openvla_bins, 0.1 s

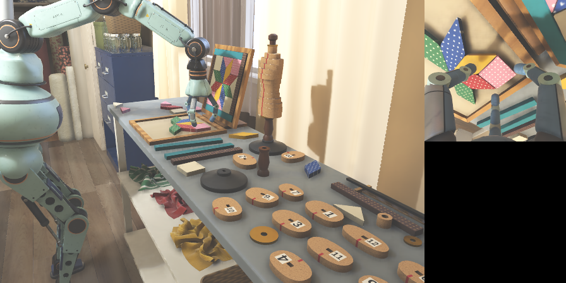R -48 -81 1284, 1 94 34, 66 25 -71, 76, tips 0 -46 147, 40 23 146, -40 23 147. Base. Camera 394, -1 -94 -33

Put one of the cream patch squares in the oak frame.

122 119 140 128 120 125 139 128 128 128 128 128 128 128 128 128 128 128 128
